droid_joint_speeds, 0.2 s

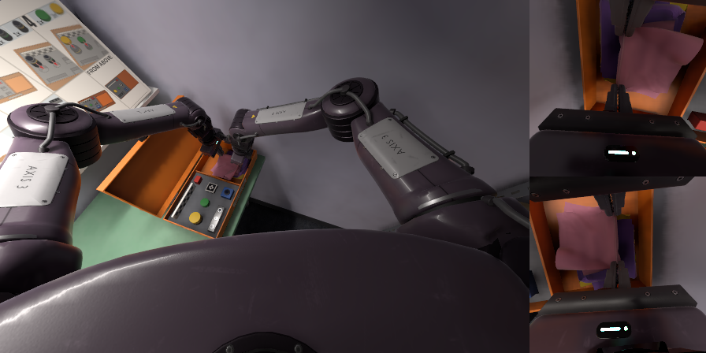R joints 83 -2 -122 63 -45 -5 92, 568 58 55, 27 14 -95, 89 -41 20, 2. L joints 83 22 -118 63 -47 6 21, 610 146 54, 16 -13 -98, -89 41 -20, 2. Torso joints 800. Base. Head -6 62. Camera 123 -5 711, 46 -5 -88, -10 -99 0

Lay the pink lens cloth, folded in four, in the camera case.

[-0.09, -0.08, -0.11, -0.23, 0.11, -0.04, -0.10, 0.98, -0.13, -0.13, -0.01, -0.27, 0.19, 0.01, -0.08, 0.98, 0.006, 0.000, 0.000, 0.00, 0.00, 0.00]
